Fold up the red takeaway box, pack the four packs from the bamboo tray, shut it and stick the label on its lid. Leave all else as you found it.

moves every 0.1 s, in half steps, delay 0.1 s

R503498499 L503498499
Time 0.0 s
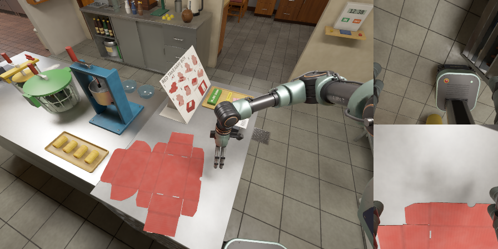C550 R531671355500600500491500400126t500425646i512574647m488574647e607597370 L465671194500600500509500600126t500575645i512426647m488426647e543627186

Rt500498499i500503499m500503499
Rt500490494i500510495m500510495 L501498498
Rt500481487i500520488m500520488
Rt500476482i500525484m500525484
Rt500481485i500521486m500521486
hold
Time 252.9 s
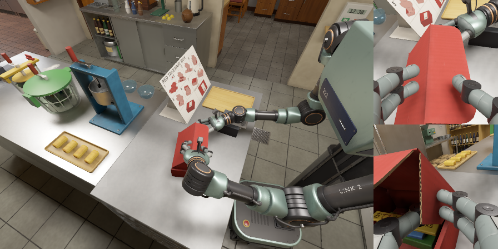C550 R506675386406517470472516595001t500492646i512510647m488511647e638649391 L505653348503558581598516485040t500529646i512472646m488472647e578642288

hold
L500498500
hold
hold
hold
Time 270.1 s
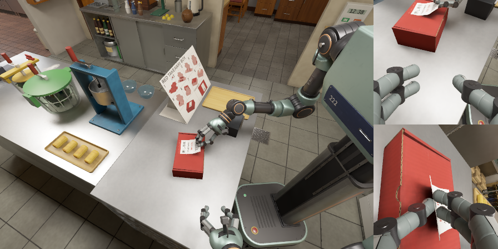C550 R510674367434554449433426508000t500491646i512505647m488507646e631649403 L520663290489559580599501513040t500530645i512472646m488473647e604641252

R476498505493498439500t500496500i500504500m500505500
R488508504495500439500t500491500i500511500m500509500
R493512501494500441500t500482500i500518500m500516501
R494512500494498441500t500471499i500523500m500523501
R491514501494498441500t500472498i500519500m500517501
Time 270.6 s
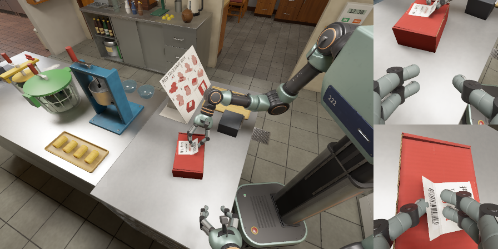C550 R506676368472578444404473510022t500479645i512517647m488519647e603646406 L520663290489559580599501513040t500530645i512472646m488473647e604641252

R491514501494500446500t500478497
R496510500498500469500t500487497m500504499
R504504502500500489500t500493500i500498500m500499500
Rt500504502i500494499m500498500
R510502502501500498500t500511502i500491498m500496500
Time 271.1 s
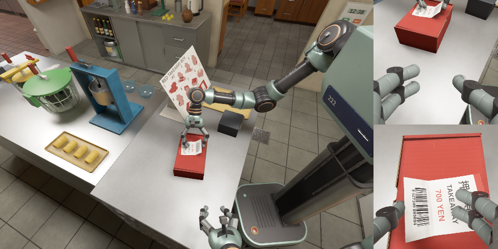C550 R504678367497581441401503510057t500455643i512531647m488527645e585640404 L519663290489559580599500513040t500530645i512472646m488473647e604641252

R517488501500500496500t500514501i500492498m500495500
R532472500497500490500
R560468501497500481500t500502501i500508501m500507501
R579474502497500475500m500509501
R559484503499500482500m500509501
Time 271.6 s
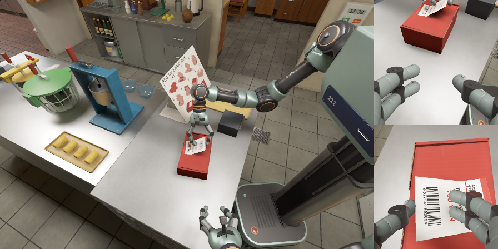C550 R514673368505580440402514510041t500468645i512526646m488526646e588641406 L519663290489559580599500513040t500530645i512472646m488473647e604641252

Rt500497500
hold
hold
hold
R503498499
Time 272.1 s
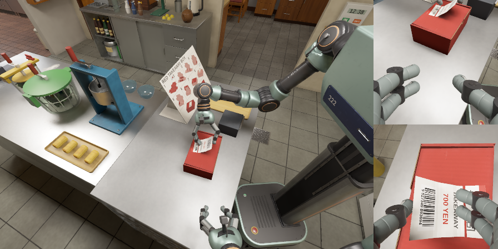C550 R519672368509580440402519510051t500465645i512532646m488533647e591642407 L519663290489559580599500513040t500530645i512472646m488473647e604641252

hold
R503498497
hold
Rt500501500
hold
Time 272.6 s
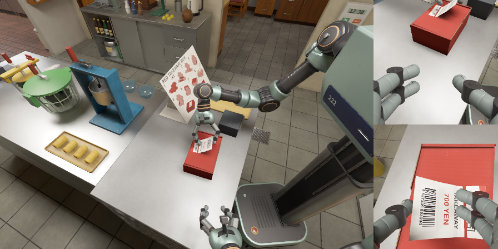C550 R519672368509580440402519510051t500465645i512532646m488533647e591642407 L520663290489559580599500513040t500530645i512472646m488473647e604641252

hold
hold
hold
R500504500t500493500i500508500m500507500
R500510500t500491500
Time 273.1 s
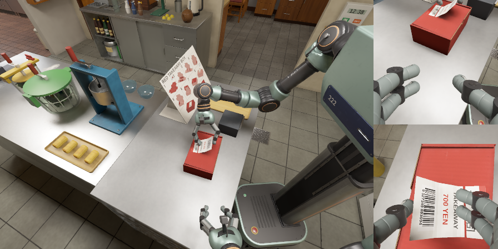C550 R519672368509579440402519510050t500466645i512532647m488533647e591642407 L520663290489559580599501513040t500530645i512472646m488473647e604641252

R503512499t500491500
R504510500t500494500i500503500
R504510500t500496500
R504510500t500498500
R505510498
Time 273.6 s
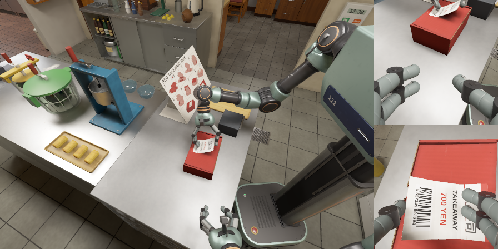C550 R519675368509579440402519510067t500456645i512540647m488539647e592643406 L519663290489559580599501513040t500530645i512472646m488473647e604641252

R503510497t500501500
Rt500499500i500499500
Rt500505500i500497500m500498500
Rt500509499i500494499m500495500
Rt500510499i500493499m500494500
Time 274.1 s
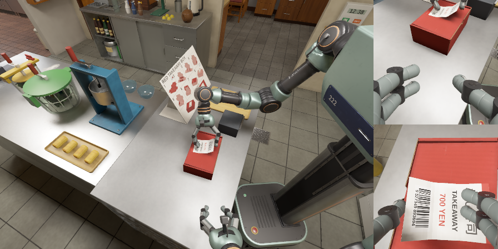C550 R519676367508580440402518510065t500457645i512539647m488538646e592643406 L520663290489559580599501513040t500530645i512472646m488473647e604641252

Rt500492499i500495499m500495500
Rt500492500i500498500m500498500
hold
Rt500497500
Rt500498500
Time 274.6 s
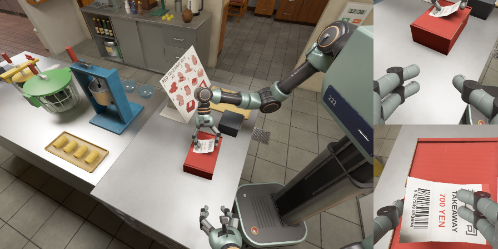C550 R519677367509580440402518510063t500455645i512533646m488535645e592643406 L520663290489559580599501513040t500530645i512472646m488473647e604641252

hold
Rt500498500
Rt500498501
hold
hold
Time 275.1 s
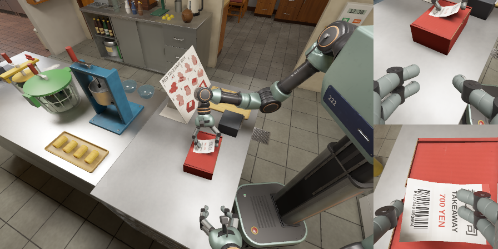C550 R519677367509580440402518510065t500452645i512533646m488535645e592643406 L520663290489559580599501513040t500530645i512472646m488473647e604641252

Rt500498500
Rt500497500
hold
R506500502t500506500i500500501m500498501
R510486502t500514500
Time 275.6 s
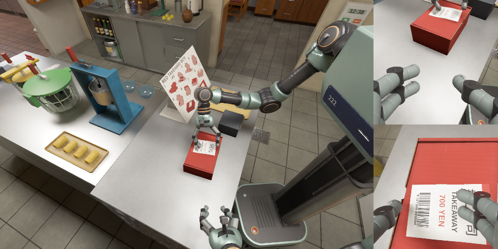C550 R519677367509580440402518510068t500449646i512533646m488535645e592643406 L520663290489559580599501513040t500530645i512472646m488473647e604641252

R520472499500506500500
R547476496500518500500t500511500
R577492493498528499500t500501500i500497500m500497500
R581506492498528499500t500503500i500499500m500500501
R565514494500522500500t500503499i500498499m500498500
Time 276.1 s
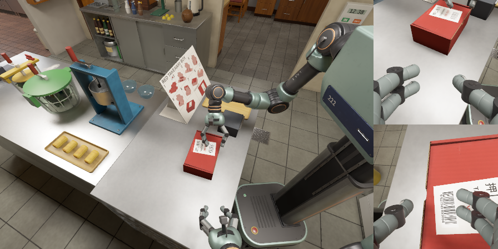C550 R530673366500579439405519524053t500463646i512532647m488532646e604646408 L519663290489559580599500513040t500530645i512472646m488473647e604641252

R536522496500512500500t500503500i500501500m500501500
R509526499
R476516505
R455504510
R443502511m500506502
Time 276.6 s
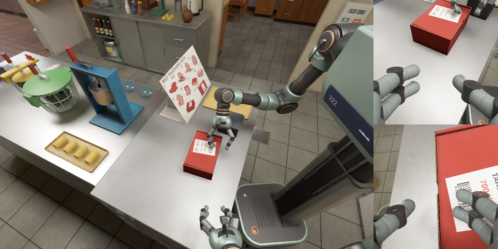C550 R535678366495579439407519531048t500466646i512533647m488528645e615648409 L520663290489559580599501513040t500530645i512472646m488473647e604640252

R441500512m500508502
R443500513m500510503
R441500512m500512503
R441500512m500513503
R446498510m500515503
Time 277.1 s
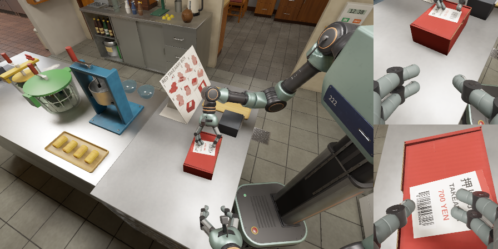C550 R518677369496579439407519531047t500466646i512533647m488527646e600645409 L520663290489559580599501513040t500530645i512472646m488473647e604641252

R465486507m500514502
R488470504m500514502
R499472502
Rm500496499
Rm500492499
